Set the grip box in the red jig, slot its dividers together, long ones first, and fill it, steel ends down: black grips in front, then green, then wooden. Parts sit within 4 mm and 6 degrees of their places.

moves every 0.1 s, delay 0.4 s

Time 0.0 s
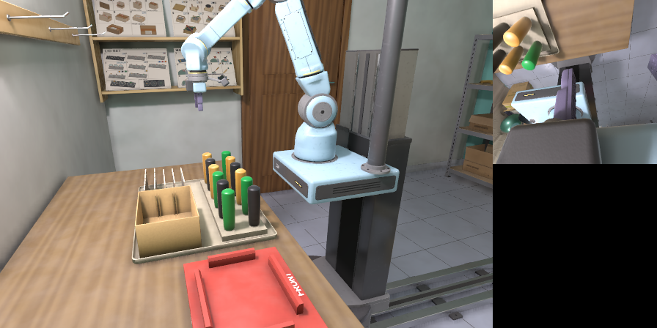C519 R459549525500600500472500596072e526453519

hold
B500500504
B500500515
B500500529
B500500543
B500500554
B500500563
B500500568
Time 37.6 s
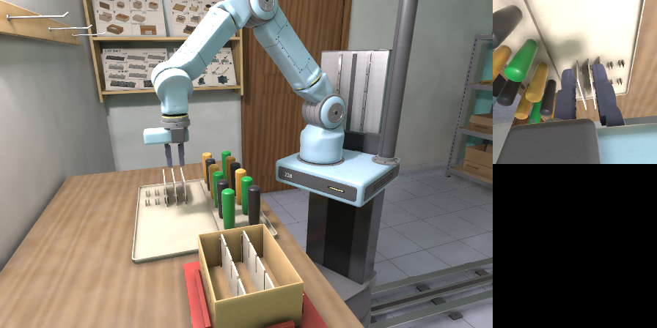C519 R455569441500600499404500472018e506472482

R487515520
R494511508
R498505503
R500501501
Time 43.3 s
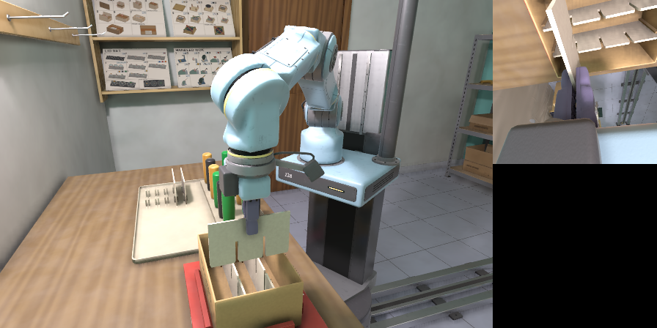C519 R501568354500600500471500596002e535506426

hold
R499503501
R499505501500501500500
R500507501
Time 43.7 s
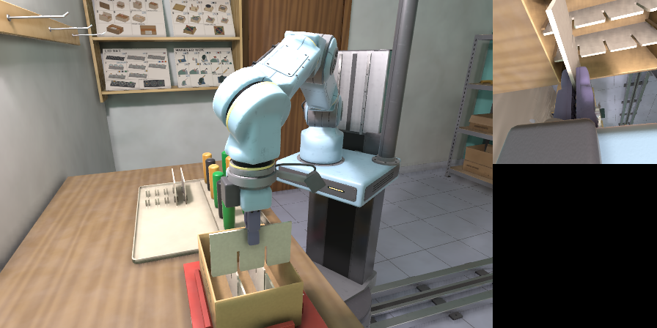C519 R501570354500600500472500596002e535506426

R500509500
R500509500
R500508500
hold
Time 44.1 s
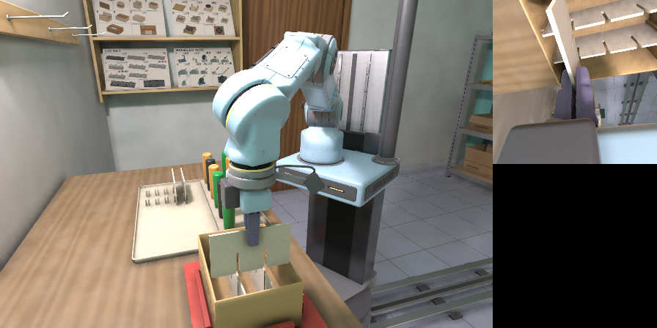C519 R501571354500600500473500596002e535506426

R500501500
hold
hold
R500508500
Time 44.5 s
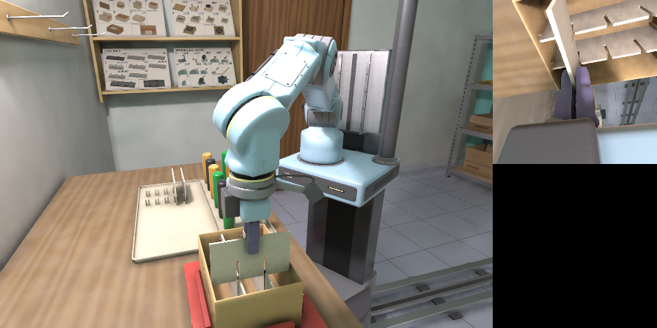C519 R501574354500600500473500596002e535507426

R500516500
R500523500
R500525500
R500525500
R500522500
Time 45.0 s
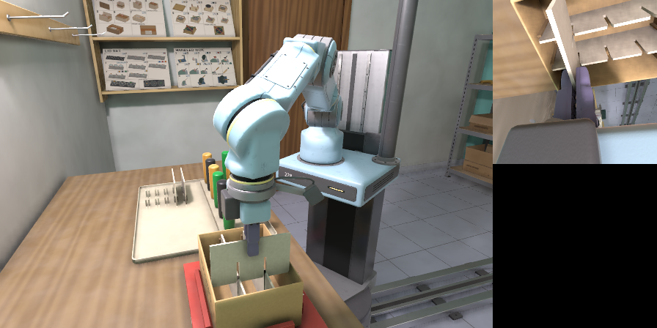C519 R501577354500600500472500596002e534509425

R500516501
R500511500
R501506500
hold
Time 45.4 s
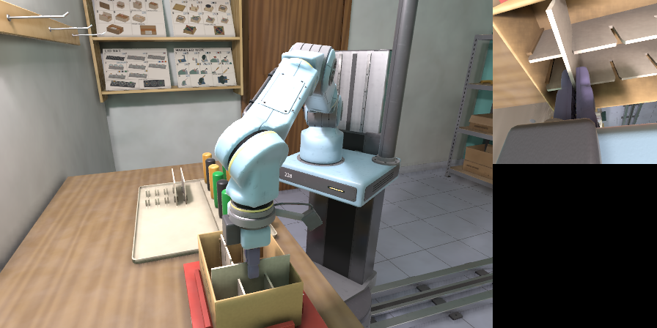C519 R501588354500600500473500596002e534513424

hold
R500500500
hold
hold
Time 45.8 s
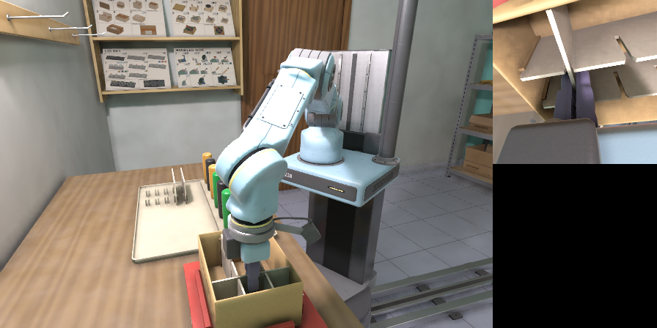C519 R501591354500600500473500596002e533514423

hold
R500500500500500500512
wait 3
R500497500
R501490498
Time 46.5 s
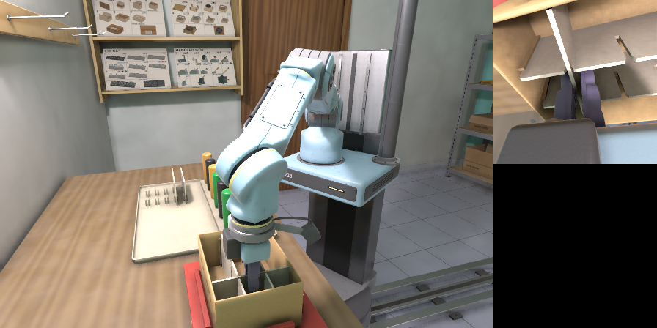C519 R501591354500600500472500596013e533514423

R501480498
R500468499
R497464506500497500500
R491469519500492500500
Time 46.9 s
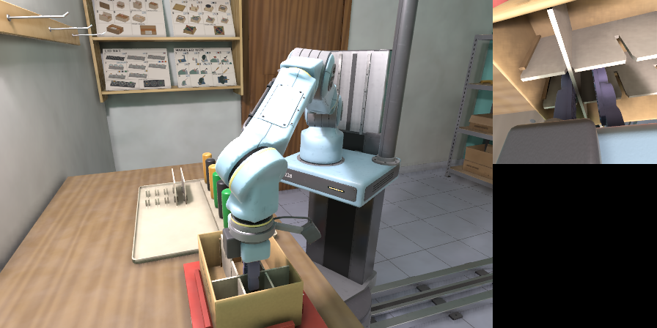C519 R501590354500600500473500596018e533514423

R484477533501487500500
R480485541500484500500
R479491544500483500500
R478493546501482499500
